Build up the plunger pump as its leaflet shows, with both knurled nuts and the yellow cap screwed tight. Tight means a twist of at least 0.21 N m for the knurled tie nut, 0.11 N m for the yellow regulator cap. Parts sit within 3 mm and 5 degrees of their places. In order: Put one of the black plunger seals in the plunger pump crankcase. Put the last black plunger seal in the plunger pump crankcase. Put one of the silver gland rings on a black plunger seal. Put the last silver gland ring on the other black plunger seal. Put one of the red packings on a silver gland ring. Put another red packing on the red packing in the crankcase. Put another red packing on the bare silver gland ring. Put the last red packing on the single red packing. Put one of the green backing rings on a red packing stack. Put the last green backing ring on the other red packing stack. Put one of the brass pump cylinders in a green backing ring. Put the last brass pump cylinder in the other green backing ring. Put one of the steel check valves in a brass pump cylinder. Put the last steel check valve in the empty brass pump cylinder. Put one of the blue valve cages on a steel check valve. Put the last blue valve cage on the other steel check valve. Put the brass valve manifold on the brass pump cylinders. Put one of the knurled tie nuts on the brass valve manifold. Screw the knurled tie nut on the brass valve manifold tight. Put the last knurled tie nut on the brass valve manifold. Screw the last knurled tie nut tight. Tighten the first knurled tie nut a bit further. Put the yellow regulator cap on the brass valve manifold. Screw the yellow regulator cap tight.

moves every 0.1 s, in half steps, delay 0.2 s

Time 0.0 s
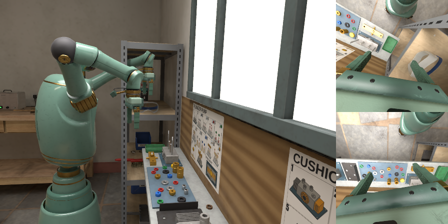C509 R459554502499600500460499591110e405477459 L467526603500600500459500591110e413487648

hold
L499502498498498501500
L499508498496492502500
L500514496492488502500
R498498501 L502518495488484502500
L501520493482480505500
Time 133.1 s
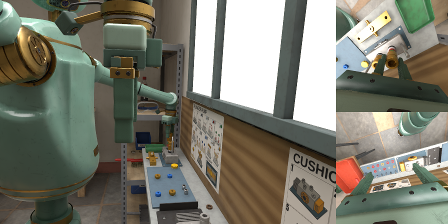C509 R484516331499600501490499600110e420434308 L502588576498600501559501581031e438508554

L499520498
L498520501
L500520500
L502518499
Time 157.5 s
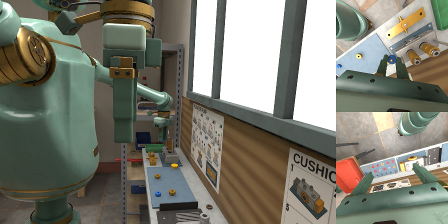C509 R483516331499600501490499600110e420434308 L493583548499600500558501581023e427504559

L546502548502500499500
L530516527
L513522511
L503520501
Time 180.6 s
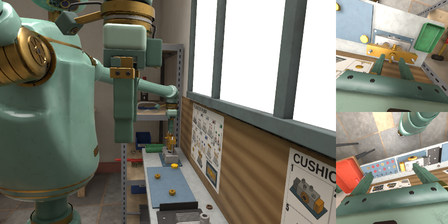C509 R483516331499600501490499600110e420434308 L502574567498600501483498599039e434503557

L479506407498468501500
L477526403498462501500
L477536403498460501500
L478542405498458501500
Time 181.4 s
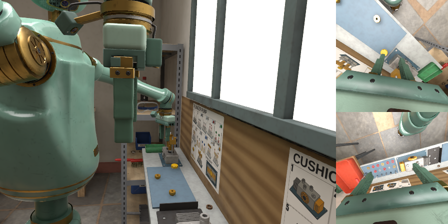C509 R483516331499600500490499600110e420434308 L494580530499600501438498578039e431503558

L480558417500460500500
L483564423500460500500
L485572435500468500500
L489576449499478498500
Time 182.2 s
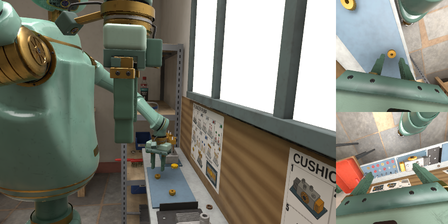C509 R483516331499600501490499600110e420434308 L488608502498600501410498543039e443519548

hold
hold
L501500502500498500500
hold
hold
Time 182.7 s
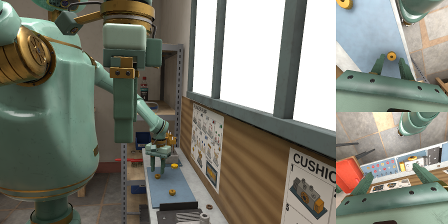C509 R483516331499600501490499600110e420434308 L488610502498600501410498543039e443521547

L499512498
L501526497
L502530499
L500526500
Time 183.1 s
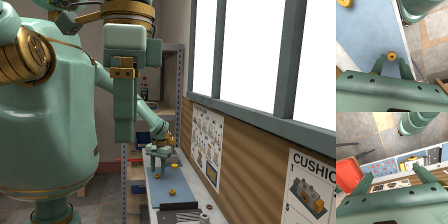C509 R483516331499600501490499600110e420434308 L488611502498600501409498542039e444522546

L498516501
hold
hold
L500498500
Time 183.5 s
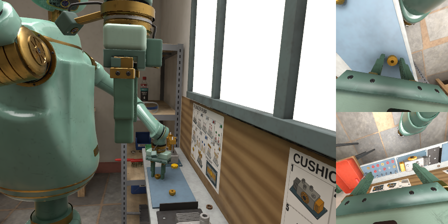C509 R484517331499600501490499600110e420434308 L488617502498600501409498542039e444525544

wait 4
L501500502
hold
hold
hold
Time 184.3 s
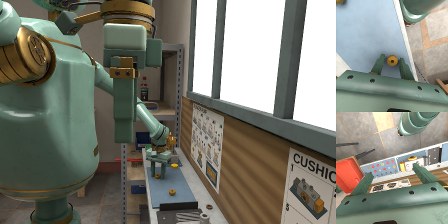C509 R483516331499600501490499600110e420434308 L488617502498600501409498542039e444525544

L500500500500500500461
hold
hold
hold
L498488501
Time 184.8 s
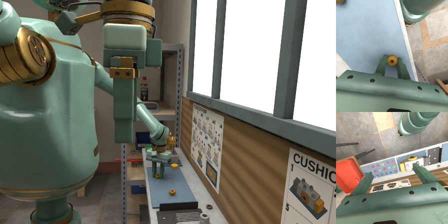C509 R483516331499600501490499600110e420434308 L488617502498600501409498542027e444525544

L499470503
L504450516500494500500
L511432533500486500500
L515424549500472500500
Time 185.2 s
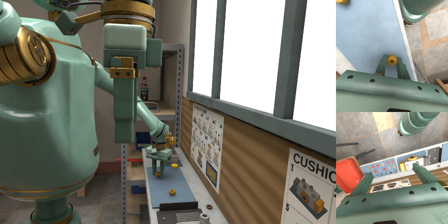C509 R483517331499600501490499600110e420434308 L489611504499600501409498541026e443521547

L519424560500460500500
L522428566501452502500
L523430567501450502500
L524434569500450500500
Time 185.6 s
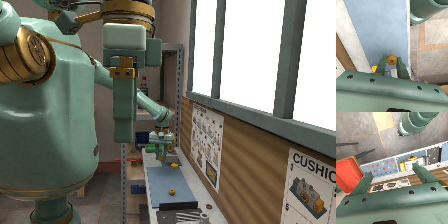C509 R483516331499600501490499600110e420434308 L492597514499600501402499519026e439514552

L525434571500450500500
L524436574500450500500
L524436574502450499500
L526438573502452499500
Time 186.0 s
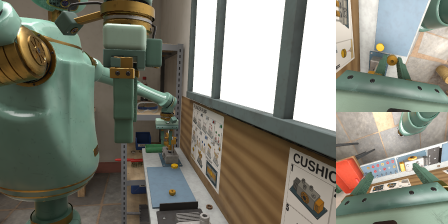C509 R483516331499600501490499600110e420434308 L498582530498600500402498480026e435506556

L526442574501458502500
L523456567500470500500
L518476554502484499500
L512498535502492499500
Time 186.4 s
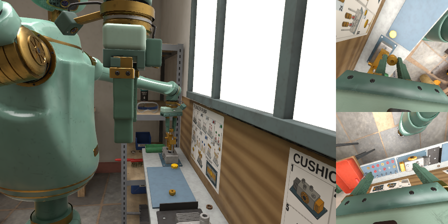C509 R483516331499600501490499600110e420434308 L504568547498600500415498447026e434500557

L505514513
L499518503
hold
hold
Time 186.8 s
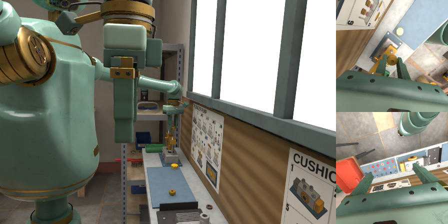C509 R483516331499600501490499600110e420434308 L505570552498600500417499444026e435500557

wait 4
L500500500
hold
hold
hold
L500512500
L503526501
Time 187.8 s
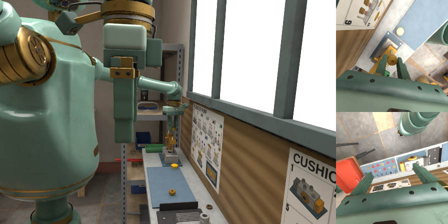C509 R483516331499600501490499600110e420434308 L505570552499600501417499444026e435501557

L503532501
L500528500
L500518500e502500499
L500512500
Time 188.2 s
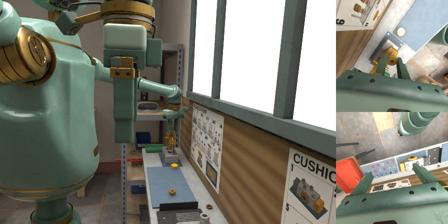C509 R484516331499600501490499600110e420434308 L506576552498600501417499444026e436503556

L500510500
L499512498
hold
hold
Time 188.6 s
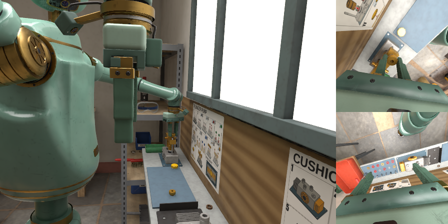C509 R483516331499600501490499600110e420434308 L506579552498600501417499444026e437503556

hold
hold
L500506500
L500512500
L500510500
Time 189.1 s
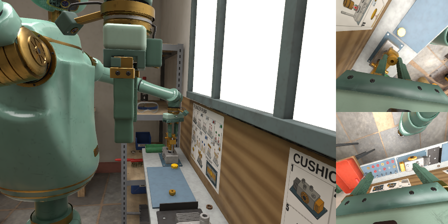C509 R483516331499600501490499600110e420434308 L506580552498600501417499444026e437504556

L500504500500508500500
L503502501499544498500
L503502501500580500500
L503502501500598500500
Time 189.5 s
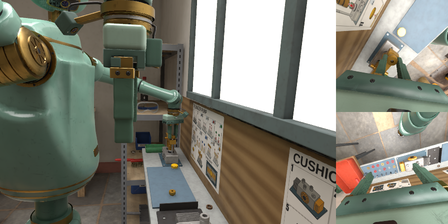C509 R483516331499600501490499600110e420434308 L505582552498600501416499446026e438504555

L503502501499602498500
L503502501500602500500
L504502500500602500500
L504502500500604500500
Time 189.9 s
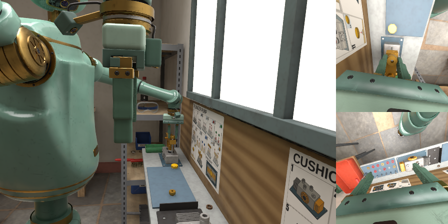C509 R483516331499600501490499600110e420434308 L506582552498600501402498520026e437506555

L504502500500604500500
L504502500500602500500e502500499
L504500500500602500500
L504500500500604500500
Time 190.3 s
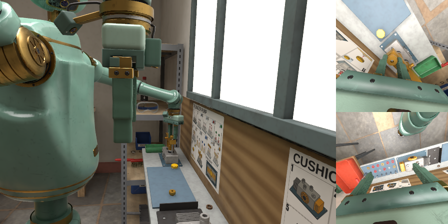C509 R483516331499600501490499599110e420434308 L506582552498600501444498583026e437507555

L504500498500604500500
L504500498499602498500
L504500498499602498500
L504500498500602500500
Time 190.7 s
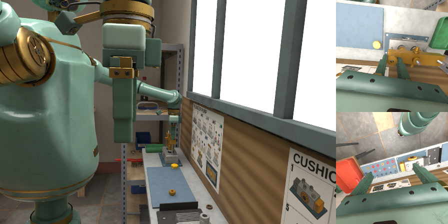C509 R483516331499600501490499600110e420434308 L506582552498600501508499600026e437508555

L504500498500602500500
L504500498499604498500
L503500496499604498500
L503500496500602500500e502498499
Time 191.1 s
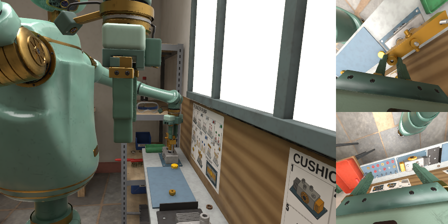C509 R483516331499600501490499600110e420434308 L506582552498600501575501567026e437509555

L501500497500602500500
L502500499498604501500
L502500499498604501500
L502500499500602500500
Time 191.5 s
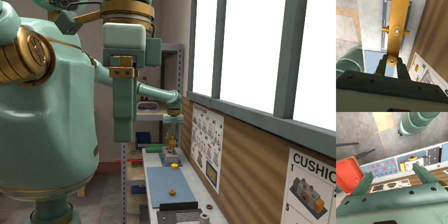C509 R483516331499600500490499599110e420434308 L505582552499600501600501496026e436509555

L502500499500596500500
L502500499500560500500
L502500499500522500500
hold
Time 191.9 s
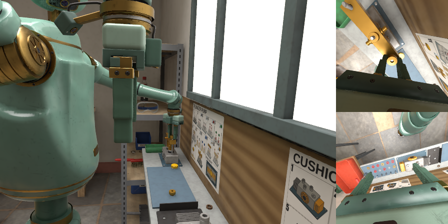C509 R483516331499600501490499600110e420434308 L505582552499600501566502425026e436510554

hold
hold
L502500499500458500511
L504500500500414500500
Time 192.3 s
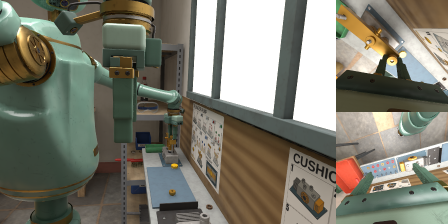C509 R483516331499600501490499600110e420434308 L505582552499600501563502422026e436510555

L503500501500398500500
L500500500500398500500
L498500501500398500500
L500500500500398500500
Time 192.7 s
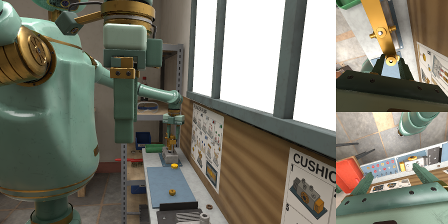C509 R484517331499600501490499600110e420434308 L506582552499600501596502471037e436510554

L500498500500398500500e504490503
L500498500500398500500
L498498501500398500500
L497500499500398500500
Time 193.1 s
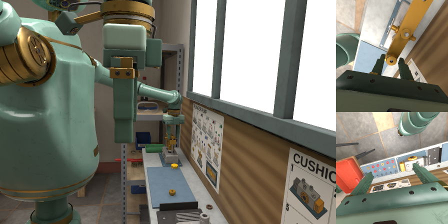C509 R484517331499600501490499600110e420434308 L506582552499600501584501555037e437509555

L500500500500400500500
L500500500500400500500
L499500498500398500500
L499498498500398500500
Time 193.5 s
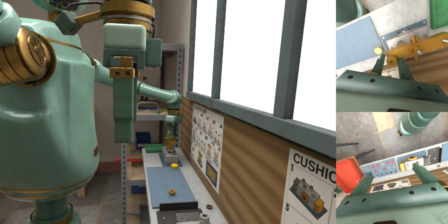C509 R483516331499600501490499600110e420434308 L506582552499600501531500595037e437508555

L500498500500400500500
L500500500500400500500
L500500500500398500500
L500498500500398500500e501488502
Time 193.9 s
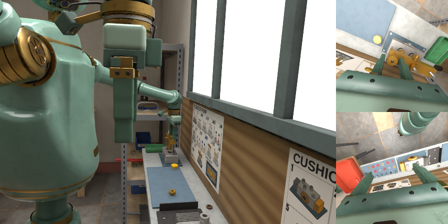C509 R483516331499600501490499600110e420434308 L506582552498600501456498590037e437507555

L498498501500398500500
L498498501500398500500
L500500500500398500500
L499500498500398500500
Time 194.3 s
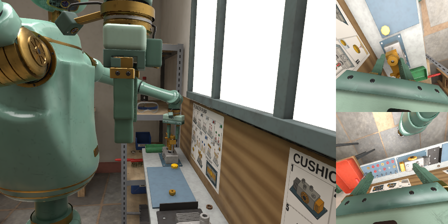C509 R483517331499600501490499600110e420435308 L506582552498600501406498534037e438506555

L499500498502400499500
L500498500502406499500
L500498500499440498500
hold
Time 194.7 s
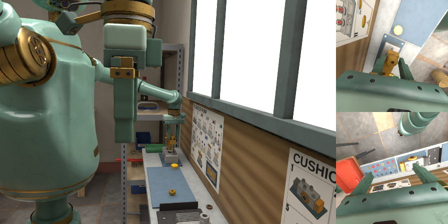C509 R483516331499600501490499600110e420435308 L506582552498600501409499460037e438505555

L500500500500498500500
hold
L499500498500508500463
L497500499500542500500
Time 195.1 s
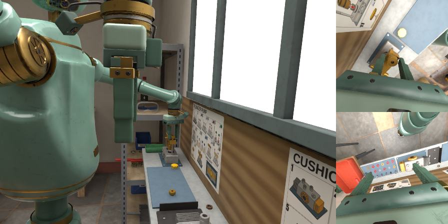C509 R483516331499600501490499600110e420435308 L506582552499600501417499444037e438505555

L501500502500580500500
L501500502500598500500
L501500502500602500500
L501500502500604500500
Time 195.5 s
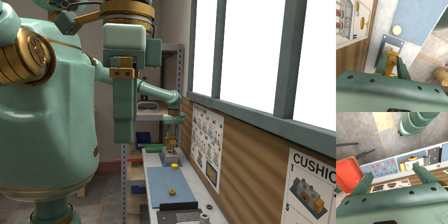C509 R483516331499600501490499600110e420435308 L506582551498600501402498481027e438505555

L504500503500604500500e502496499
L504500503500602500500
L504500503500602500500
L504500503500602500500
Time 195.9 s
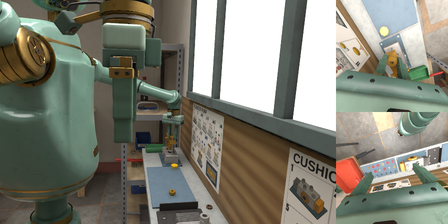C509 R483516331499600501490499599110e420434308 L505582551498600501417498555027e437506555

L505500502500602500500
L505500502499602498500
L504500500499602498500
L504498500500602500500
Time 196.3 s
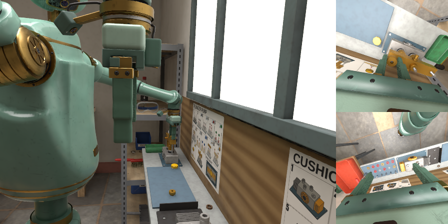C509 R483516331499600501490499599110e420434308 L505582552498600501479499598027e437507555

L506498499500604500500
L506498499499604498500
L506498499499602498500
L505498497499602498500
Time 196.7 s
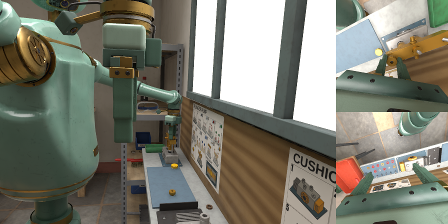C509 R483516331499600501490499599110e420434308 L505582552498600501553500585027e437508555

L505498497497602499500
L504498498498602501500
L504498498500602500500e502500499
L503498496500602500500
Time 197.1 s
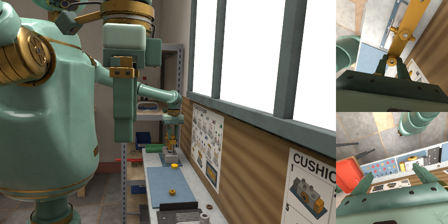C509 R483516331499600501490499600110e420434308 L505582552498600501597501524027e436509555

L503498496500602500500
L503498496500604500500
L503498496500596500500
L501498497500560500500
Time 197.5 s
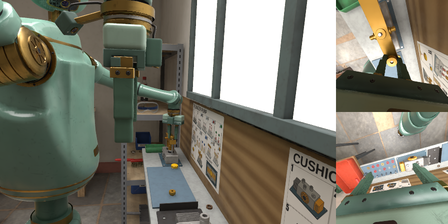C509 R483516331499600500490499600110e420434308 L506583552499600501586502450027e436510555

hold
L501498497500504500500
hold
hold
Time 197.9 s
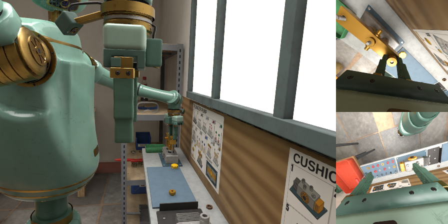C509 R483516331499600501490499600110e420434308 L506583552499600501563502422027e436511554

L501498497500458500510
L501498497500414500500
L500500500500398500500
L498500501500398500500
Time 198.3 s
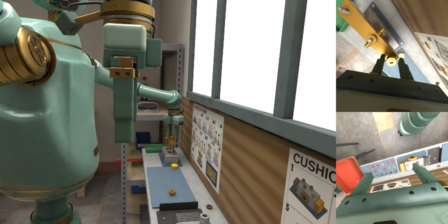C509 R483516331499600501490499600110e420434308 L506582552499600501578502437037e436511554

L498500501500398500500e501492502
L500498500500398500500
L500498500500398500500
L498500501500398500500
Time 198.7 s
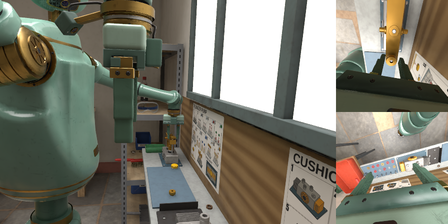C509 R483516331499600501490499600110e420434308 L506583552499600501600501510037e436510555

L498500501500400500500
L500498500500400500500
L500498500500398500500
L499500498500398500500
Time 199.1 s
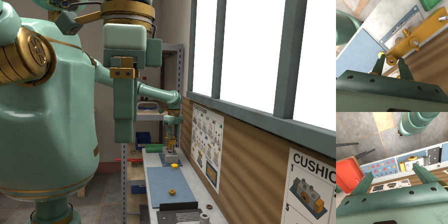C509 R483516331499600501490499600110e420434308 L506583552499600501565500576037e437509555

L499500498500398500500e503490501
L500498500500398500500
L498498501500398500500
L499500498500398500500
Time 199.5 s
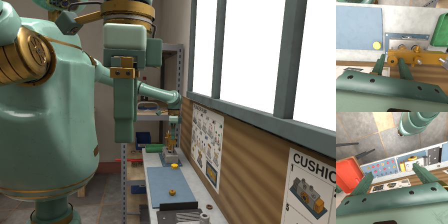C509 R483516331499600501490499600110e420434308 L506582552499600501493499600037e437508555

L500500500499398498500
L500500500499400498500
L500498500500400500500
L499498498500398500500
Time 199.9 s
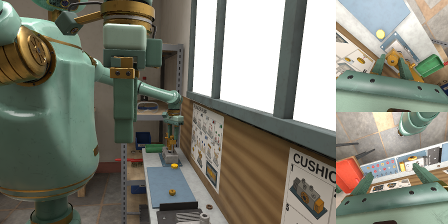C509 R483517331499600501490499600110e420434308 L506583552499600501425499566037e437507555

L499500498500398500500
L498500501500398500500
L500500500500398500500
L500498500500406500500e501490502
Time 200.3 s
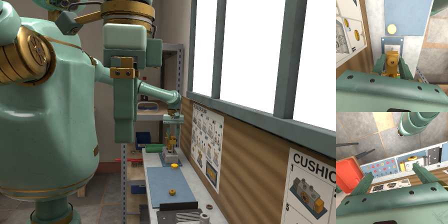C509 R483516331499600501490499600110e420434308 L506583552499600501400499496037e437506555

L500498500500442500500
hold
hold
hold
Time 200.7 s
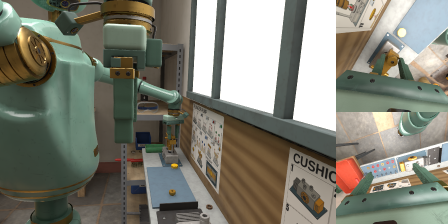C509 R483517331499600501490499600110e420434308 L506582552498600501417499444037e438505555

L499500498500542500463
L499500498500586500500
L501500502500600500500
L501500502500602500500
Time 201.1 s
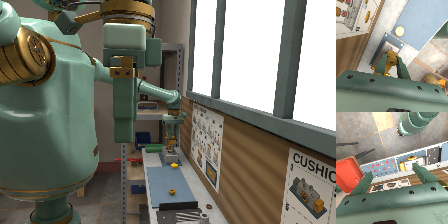C509 R483516331499600501490499600110e420434308 L506582551498600501407499463027e438505555

L501500502499602498500
L503500501500602500500
L504500503500602500500
L504500503499602498500
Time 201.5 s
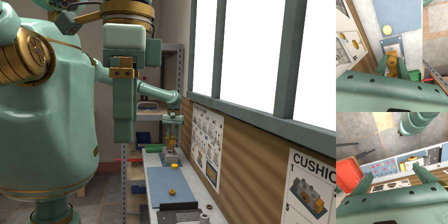C509 R483516331499600501490499599110e420434308 L505582551498600500408498539027e437506555

L504500503500602500500e500498500
L505500502500600500500
L504500500499602498500
L504500500501602497500
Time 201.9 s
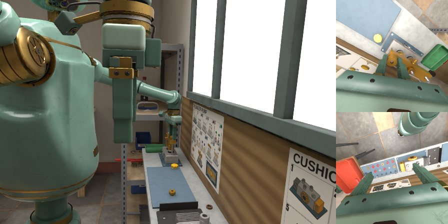C509 R483517331499600501490499599110e420434308 L505583552498600501461499592027e437507555

L504500500499602498500
L504500500499602498500
L504500500499602498500
L504500500500602500500
